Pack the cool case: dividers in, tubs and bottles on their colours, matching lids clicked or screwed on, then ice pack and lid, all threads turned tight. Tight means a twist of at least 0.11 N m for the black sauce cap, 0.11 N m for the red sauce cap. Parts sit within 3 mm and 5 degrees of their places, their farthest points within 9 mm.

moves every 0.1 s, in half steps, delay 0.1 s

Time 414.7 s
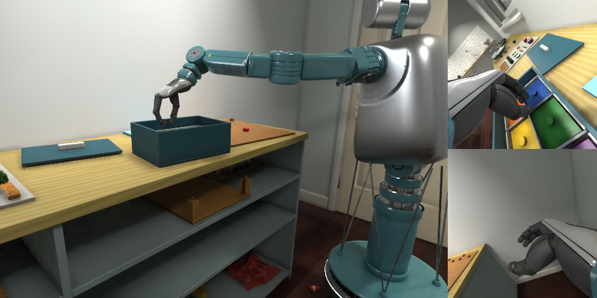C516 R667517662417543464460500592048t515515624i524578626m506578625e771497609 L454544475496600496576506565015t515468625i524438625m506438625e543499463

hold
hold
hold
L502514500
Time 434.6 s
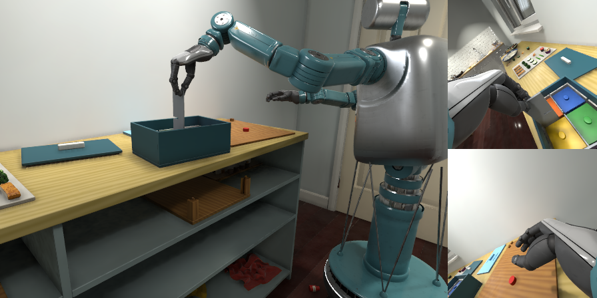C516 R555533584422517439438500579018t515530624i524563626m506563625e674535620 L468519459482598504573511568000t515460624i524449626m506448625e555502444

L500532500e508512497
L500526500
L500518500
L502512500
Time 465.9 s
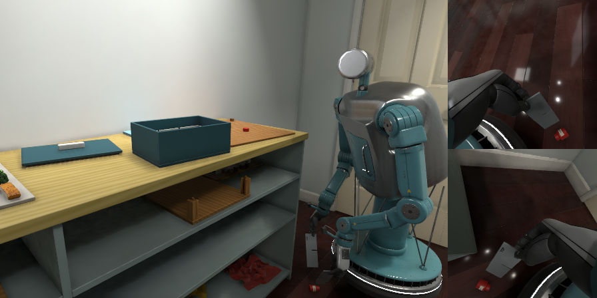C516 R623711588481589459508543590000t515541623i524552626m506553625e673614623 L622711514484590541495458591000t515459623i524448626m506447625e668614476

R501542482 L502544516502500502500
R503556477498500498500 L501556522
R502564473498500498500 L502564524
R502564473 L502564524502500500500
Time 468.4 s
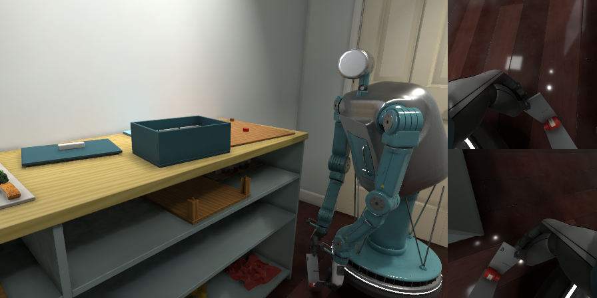C516 R623734576481581445508558581000t515541624i524552626m507553625e653617605 L623734525483582555495444582000t515459624i525449625m506447625e651617495

R500484500e512500527 L500484500
R500482500e518500528 L502480500
R500478500 L502478500
R500478500 L500478500
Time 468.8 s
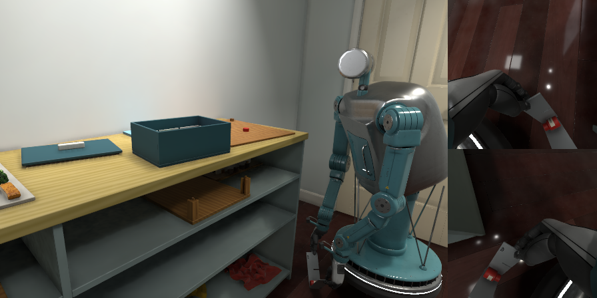C516 R623731576481581444508558581000t515541624i524552626m507553625e656617610 L623732524483581556495443582000t515459624i525449625m506447625e654617490

R500480500 L498480502
R502484500 L500484500
R500490500 L502490500
R500496500 L500496500
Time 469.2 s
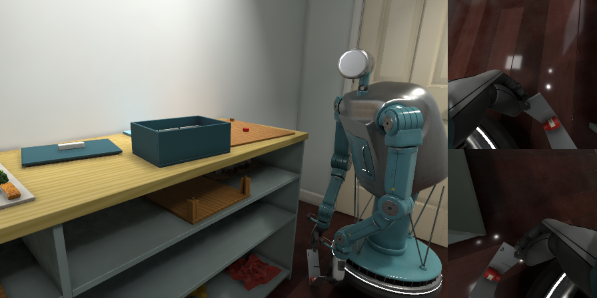C516 R623727576481581444509558581000t515541624i524552626m507553625e660617615 L623727525483582556495443582000t515459624i525449625m506447625e658617486

hold
hold
hold
R500488500 L500488500
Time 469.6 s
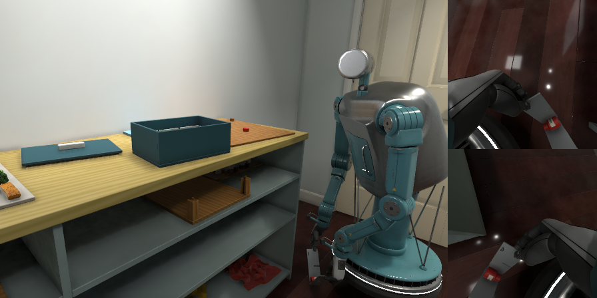C516 R623726576481581444509558581000t515541624i524552626m507553625e661617615 L623727525483581556495443582000t515459624i525449625m506447625e658617485

R502476498 L502476498
R504462497 L504462497
R504450497 L506452499
R506438497 L506438499e550488470
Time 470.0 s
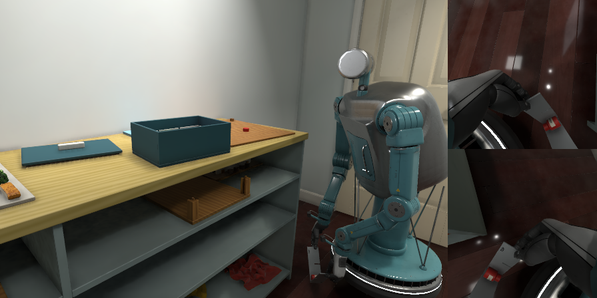C516 R624722576481581444509558581000t515541624i524552626m507553625e664616618 L623722524483582555495443582000t515459624i525449625m506447625e661616481

R508430497e547486527 L506428497e562484479
R506428497e546484521 L505428495
R504432497e535486521 L504432497
R504444497 L504444497
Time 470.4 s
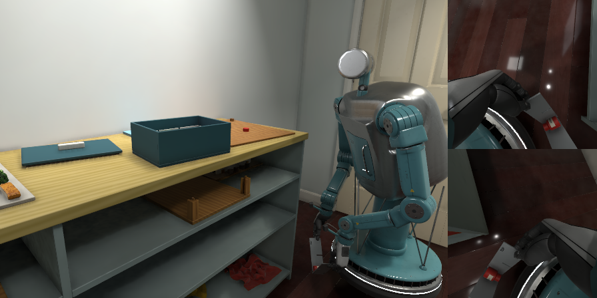C516 R625708575481581444509558581000t515541624i524552626m507553625e673613624 L624708524484582556495443582000t515459624i525449625m506447625e672613476

R504454497 L504454499
R502466498 L504468499
R502478498 L500478500
L500490500
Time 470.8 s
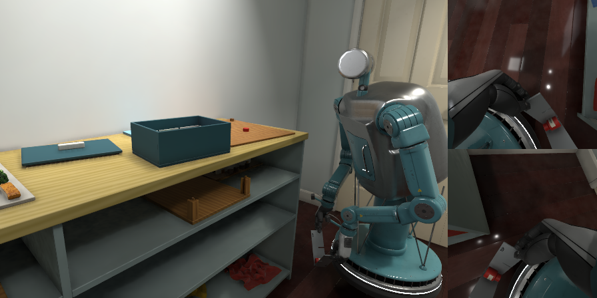C516 R626698575481581444509558581000t515541624i524552626m507553625e677612627 L625699523483581556495443582000t515459624i525449625m506447625e676611472

L500496500
R500500500
hold
hold
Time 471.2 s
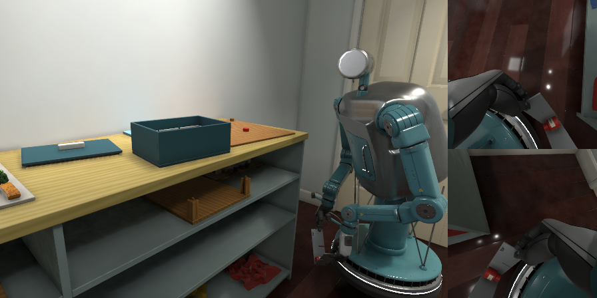C516 R626696575481581444508558581000t515541624i524552626m507553625e678611628 L625696523483581556495443582000t515459624i525449625m506447625e676611471

R500498500 L500498500
R500494500 L500494500
R498486500e498488502 L498488500e502488500
R498480500e498480502 L498480500e502480502
R498472500e500474500 L498472500500500502500e502472502
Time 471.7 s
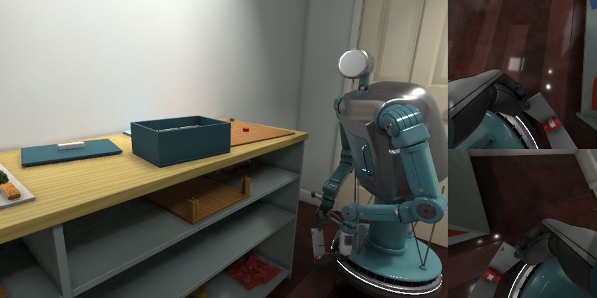C516 R626695575481581444509558581000t515541624i524552626m507553625e678611628 L625695523483581556495443582000t515459624i525449625m506447625e677610471

R500468500e504470499 L500468500e504470499
R500460500e504464499 L500460500e504464499
R500456500e506460501 L500454500e506460499
R500450500e506458501 L500448500e506458499
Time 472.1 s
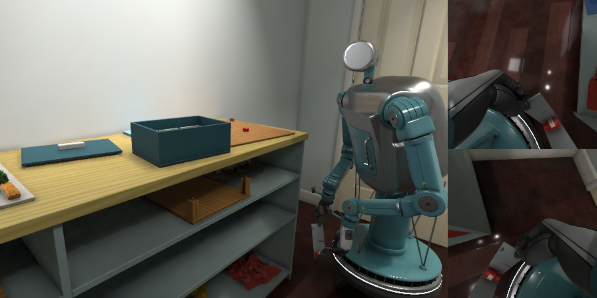C516 R625689575481580444508558581000t515541624i524552626m507553625e678604628 L625689523483581556496443582000t515459624i525449625m506447625e677603471

R500446500500500502500e508458501 L498446500e508458499
R500450500e506458501 L500450500e506458499
R500454500e504458499 L500454500e506460499
R500456500e504460499 L500458500e504460501
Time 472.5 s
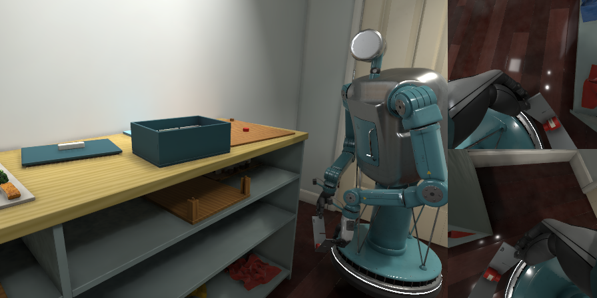C516 R625677575480580444508558581000t515541624i524552626m507553625e680595628 L624677523483581556496443582000t515459624i525449625m506447625e679595471

R500456500e504460499 L500458500e504460501
R500456500e504460497 L500456500t510455469i491528483e504460501
R500460498e504460497 L500458500e504460501
R500458500e504460497 L500458500e504460501
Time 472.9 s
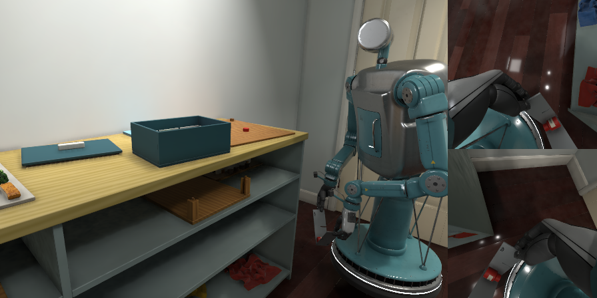C516 R625668575480580444508558581000t515541624i524552626m507553625e681587628 L624668523483581556496443582000t515459624i524449625m506447625e679586471

R500458500e502460500 L500460500e504460501
R500460500e502460498 L500460502e504460501
R500458500e504460497 L500456502e504460499
R498456500e504460497 L500456500e504460499
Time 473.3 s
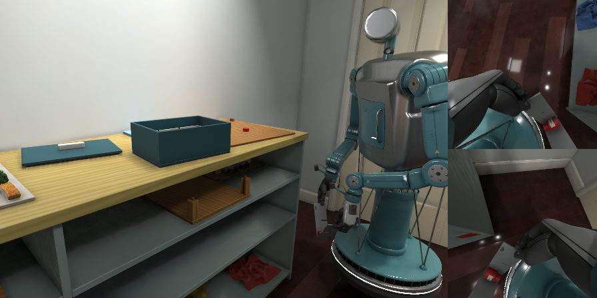C516 R625659575480580444508558581000t515541624i524552626m507553625e681579627 L624659523483581556496443582000t515459624i524449625m506447624e680578472

R500456500e504460499 L500458500e504460499
R500458500e502460500 L502460500e504460501
R502460498e502460498 L500458500e504460501
R500460500e502460498 L500458500e504458501
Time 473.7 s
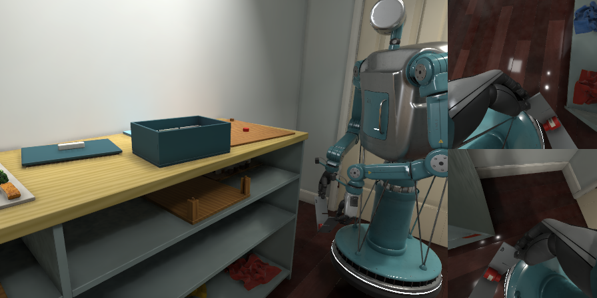C516 R625650575480580444508558581000t515541624i524552626m507553625e682570627 L624650523483581556496443582000t515459624i524449625m506447624e681570472

R500460500e504458497 L500460500e502458502
R500458500e504458497 L500460500e502458502
R502458500e502458498 L500460500e502458502
R502456500e502458500 L500456500e504458499
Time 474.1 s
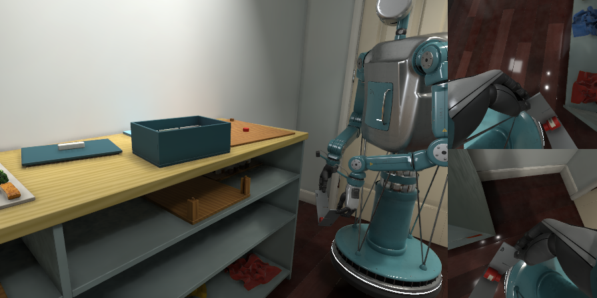C516 R625641575480580444508558581000t515541624i524552626m507553625e682562626 L624642523483581556496443582000t515459624i524449625m506447624e681561473

R500458500e502458500 L500456500e504458499
R500460500e502458498 L502458500e504458501
R500460500e501458496 L502460500e502458502
R500456500e504458497 L500458500e502458502
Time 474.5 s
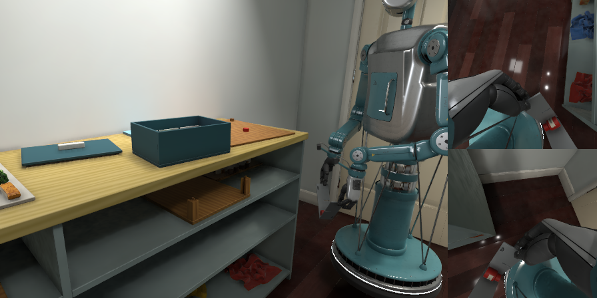C516 R625633575480580444508558581000t515541624i524552626m507553625e683553626 L624633523483581556496443582000t515459624i524449625m506447624e682552473

R500458500498500498500e502458498 L500460500e502458502
R500458500e502458498 L500458500e502458502
R500458500e502458498 L500458500e502458502
R502458500e502458498 L500456500e502458502
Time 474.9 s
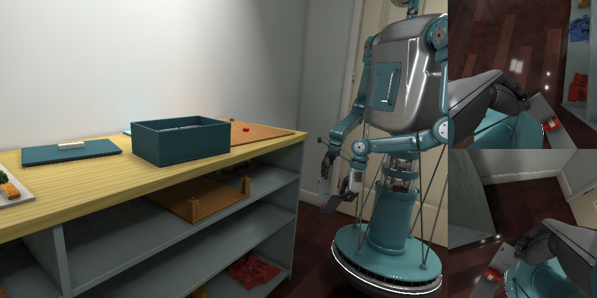C516 R625624575480580443508559580000t515541624i524552626m507553625e683544625 L625624523483581556496443582000t515459624i524449625m506447624e682543474

R502460500e502458498 L500458500e502458502
R500460500e502458498 L502460502e502458502
R500458500e502458498 L502460502e502458502
R500458500e502458498 L500458500e502458502
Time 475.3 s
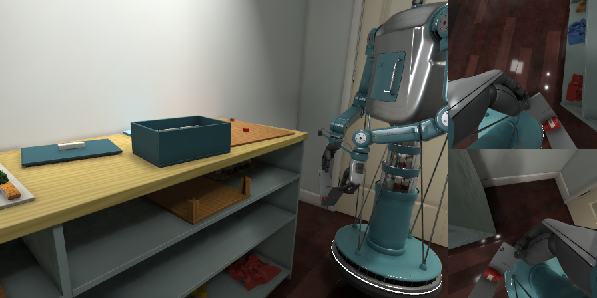C516 R626616575481580444508559581000t515541624i524552626m507553625e684535625 L625617523483581556496443582000t515459624i524449625m506447624e683535474

R502458500e502458498 L500458500e502458502
R500458500e500458498 L500458500e502458502
R500458500e500458498 L500458500e500458502
R500460500e500458498 L500460500e500458502
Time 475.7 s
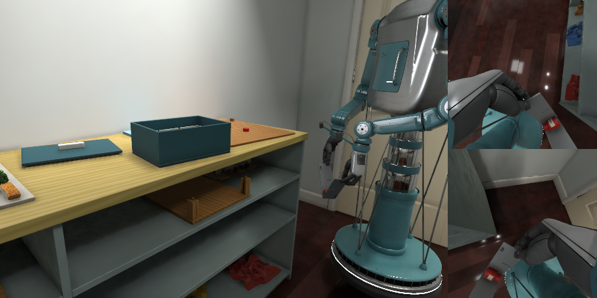C516 R626607575481580443508559580000t515541624i524552626m507553625e684526625 L625607523483581556496443582000t515459624i524449625m506447624e683526474

R502462500e499458496 L500464500e500458502
R500468500e497458494 L502468500e499458504
R500476500e497464494 L502474500e499464504
R500482500e497476496 L500482500502500498500e499476504
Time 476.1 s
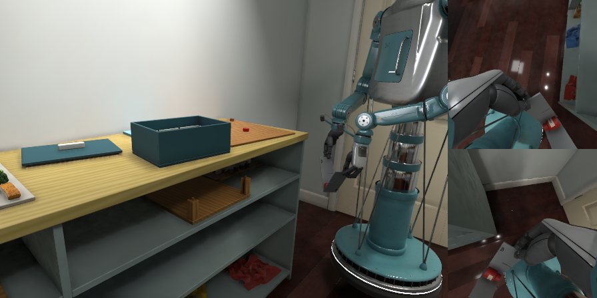C516 R626599575481580443508559580000t515541624i524552626m507553625e684517624 L625599523483581556496443582000t515459624i524449625m506447624e683517475

R500488500e500490498 L500488500e500490502
R500494500500500498500 L500494500e500498498
hold
R500498500500500500500
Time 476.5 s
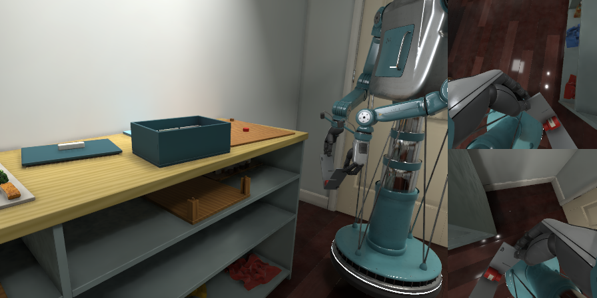C516 R626597575481580443509559581000t515541624i524552626m507553625e684514623 L625597523484581556495443582000t515459624i524449625m506447624e683514476

hold
hold
hold
R500492500e500492500 L500492500e500492500
R498478500e500480500 L500480500t509455469i491529482e500480502
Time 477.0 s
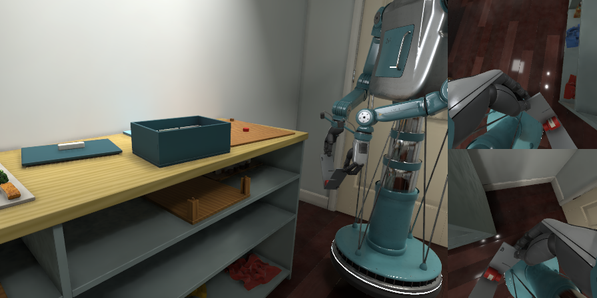C516 R626596575481580444509559581000t515541624i524552626m507553625e684514623 L625596523484581556495443582000t515459624i524449625m506447624e683514475

R498464500e500464500 L500464500e500466502
R500452500e502458502 L500452500e502458500
R500446500e505456503 L500444500e504456497
R500450500e504458501 L500452500e502458500
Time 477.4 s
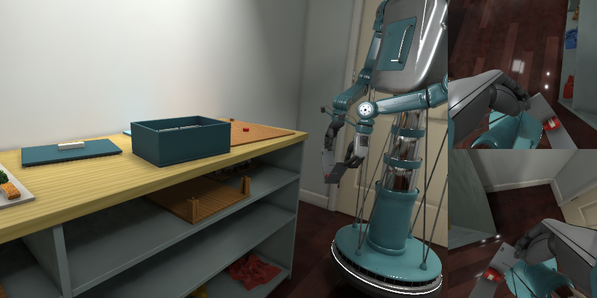C516 R626589575481580444509559581000t515541624i524552626m507553625e684508624 L625590523483581556495443582000t515459624i524449625m506447625e683508475

R500456500e502458500 L500456500e502458500
R500460500e502458500 L500460500e500458502
R500460500e502458500 L500458500e500458502
R500460500e500458500 L500460500e500458502
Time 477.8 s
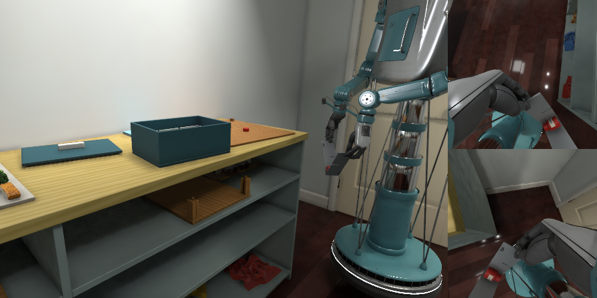C516 R626579575481580444509559581000t515541624i524552626m507553625e685499624 L625579523484581556495443582000t515459624i524449625m506447625e684499475

R502458500e500458500 L500458500e500458502
R500462500e500458498 L500462502e498458502
R500474500e497460494 L500474500e497460505
L500490500
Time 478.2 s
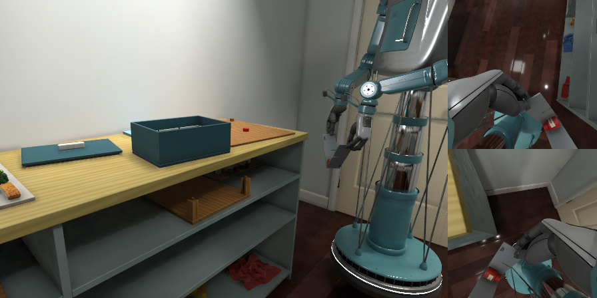C516 R626571575481580444509558581000t515541624i524552626m507553625e685490623 L625571523483581556495443582000t515459624i524449625m506447624e684490476

hold
hold
L500498500
hold
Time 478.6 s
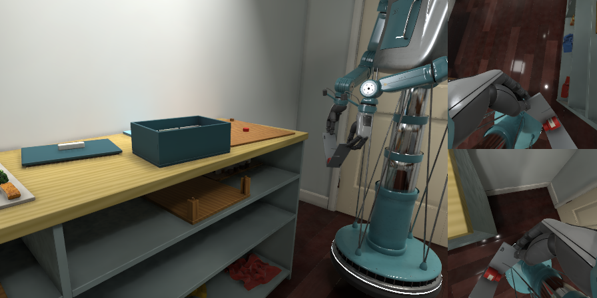C516 R626570575481580444509559581000t515541624i524552626m507553625e684487623 L625570523484581556495443582000t515459624i524449625m506447625e684487476

hold
hold
hold
hold
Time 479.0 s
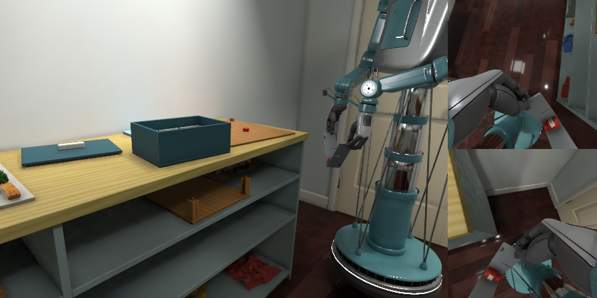C516 R626570575481580444509559581000t515541624i524552626m507553625e684487623 L625570523483581556495443582000t515459624i524449625m506447625e684487476

R502488500 L500488500
R502476500 L500474500
R500462500 L500460500
R500450500 L500450500
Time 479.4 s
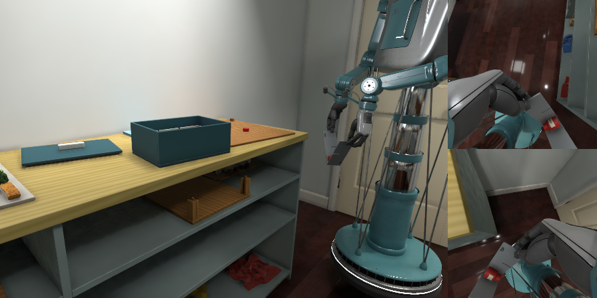C516 R626568575481580444509559581000t515541624i524552626m507553625e685487624 L625568523483581556495443582000t515459624i524449625m506447624e684487475

R500436500 L500436500
R500426500e503496522 L500426500e503496477
R500418500e499496520 L500418500e499494478
R498412498m498478486e496496517 L500414502500500500500e497496482
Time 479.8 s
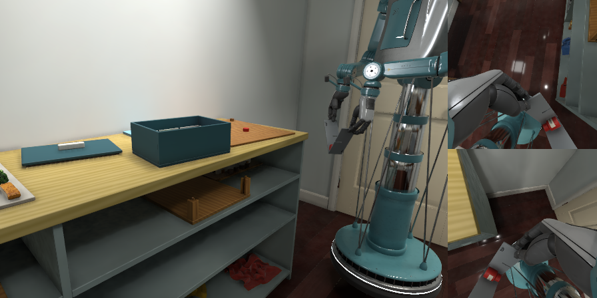C516 R626553575481580444509558581000t515541624i524552626m507553625e687487627 L625553523483581556495443582000t515459624i524449625m506447625e686486471

R498410500e494496511 L498412502e494496489
R494412503e489496508 L494412503e487498496
R481418511e479496507 L481418511e473500508
R467428521e469494509 L465428523e457502525
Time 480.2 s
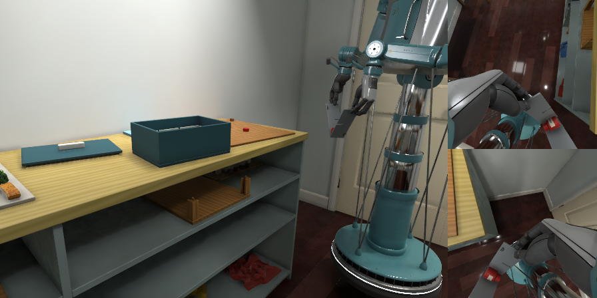C516 R625534575481580444509558581000t515541624i524552626m506553625e686486630 L624535524483581556495443582000t515459624i524449625m506447624e685485469

R448448534e462490514 L449448536e443502541
R436468544 L436466546e435498552
R431484551 L431482551e434494556
R429492553 L429492553e436490558
